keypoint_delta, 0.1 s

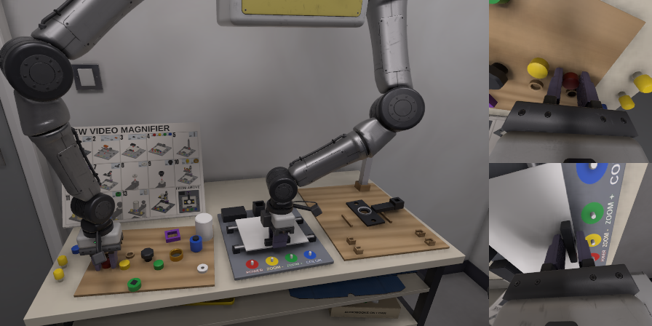R 98 533 676, 0 100 0, 23 0 -97, 22. L -360 563 615, 0 100 1, -97 0 -22, 27. Base. Camera 584, 0 41 91, 100 -1 0

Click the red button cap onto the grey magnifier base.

R500500500 L500500500510500503489500498 B500500500
